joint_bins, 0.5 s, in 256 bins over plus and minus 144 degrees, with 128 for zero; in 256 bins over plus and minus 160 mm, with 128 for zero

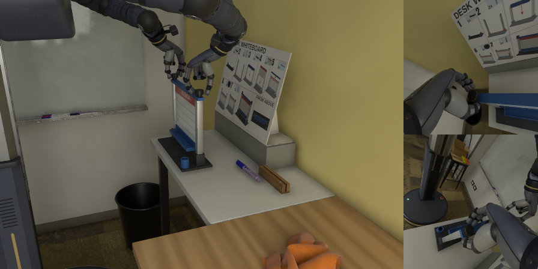R joints 76 30 -97 78 119 -73 -95, 479 -93 266, 0 0 -100, -68 73 0, 35, tips 15 22 124, 23 72 125, 6 72 125, -10 40 66, -22 39 59. L joints 64 41 -91 117 28 -93 106, 489 165 267, 0 -1 -100, -89 -46 0, 35, tips 15 -22 124, 24 -72 126, 6 -72 125, -10 -40 66, -22 -39 60. Torso joints 924. Camera 19 -1165 571, 37 85 -36, 92 -40 0

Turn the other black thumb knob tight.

129 118 126 119 125 112 103 93 128 128 128 128 128 128 128 128 128 128 128 128 128 128 128 128 124 129 125 130 121 136 93 128 128 128 128 128 128 128 128 128 128 128 128 128 128 128 128
